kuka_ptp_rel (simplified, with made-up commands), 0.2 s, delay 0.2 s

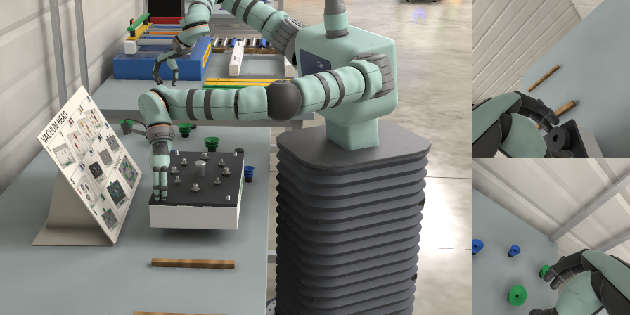R joints 123 81 -106 125 -139 109 -98, 470 -289 217, 0 0 -100, 64 -77 0, 37, tips 13 15 104, 20 64 105, 5 64 105. L joints 91 40 -75 56 102 -126 158, 655 274 120, 1 -1 -100, -16 -99 0, 35, tips 13 -16 104, 20 -63 105, 5 -63 106. Torso joints 217. Base. Camera 1005 1622 750, -35 -86 -37, -93 37 0

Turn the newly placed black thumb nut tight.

R: PTP_REL {A1 0.06, A2 -0.04, A3 0.01, A4 0.06, A5 -0.01, A6 0.09, A7 0.04}
R: GRIP(37.6)
L: PTP_REL {A1 0.20, A2 -1.14, A3 -0.09, A4 -2.34, A5 0.13, A6 -0.43, A7 0.14}
L: GRIP(34.6)
